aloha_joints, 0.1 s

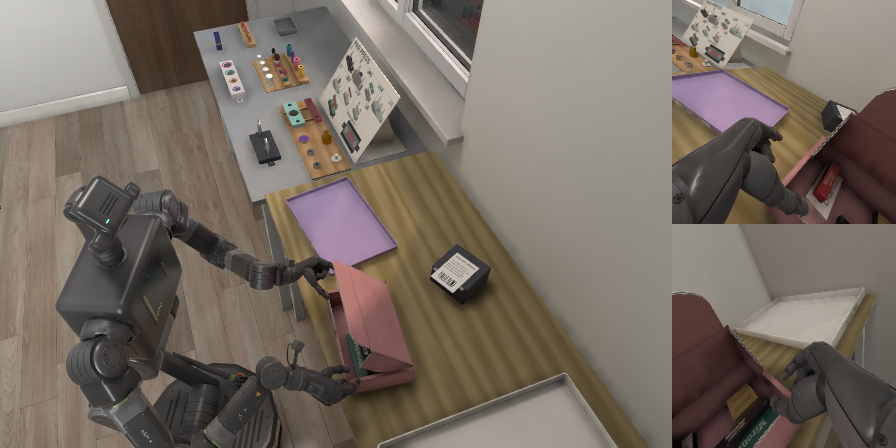R joints 30 29 -45 110 -6 -64 120, 559 -109 994, 60 58 -55, 70 -71 2, 13, tips 15 27 124, 15 67 126, 6 43 74, -10 40 66, -22 39 60. L joints 14 18 -34 122 -31 -91 123, 486 185 997, 80 -22 -57, -25 -97 2, 65, tips 15 8 124, 15 -99 126, 7 -44 74, -10 -40 66, -22 -39 59. Torso joints 375. Base. Camera 590 -699 2304, -6 65 -76, 100 7 -2
[0.246, 0.315, -0.587, 2.135, -0.548, -1.593, 2.148, 0.67, 0.015, 0.008, 0.124, 0.015, -0.099, 0.126, 0.007, -0.044, 0.074, -0.010, -0.040, 0.066, -0.022, -0.039, 0.059, 0.520, 0.515, -0.777, 1.915, -0.103, -1.120, 2.102, 0.14, 0.015, 0.027, 0.124, 0.015, 0.067, 0.126, 0.006, 0.043, 0.074, -0.010, 0.040, 0.066, -0.022, 0.039, 0.060, 0.375, 0.000, 0.000, 0.000]

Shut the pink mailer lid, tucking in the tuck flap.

[0.278, 0.450, -0.415, 2.232, -0.187, -1.618, 1.997, 0.67, 0.015, 0.008, 0.124, 0.015, -0.101, 0.126, 0.007, -0.044, 0.074, -0.010, -0.040, 0.066, -0.021, -0.039, 0.059, 0.539, 0.613, -0.797, 2.034, -0.070, -1.152, 2.040, 0.14, 0.015, 0.027, 0.124, 0.015, 0.067, 0.126, 0.006, 0.043, 0.074, -0.010, 0.040, 0.066, -0.021, 0.039, 0.060, 0.375, 0.000, 0.000, 0.000]
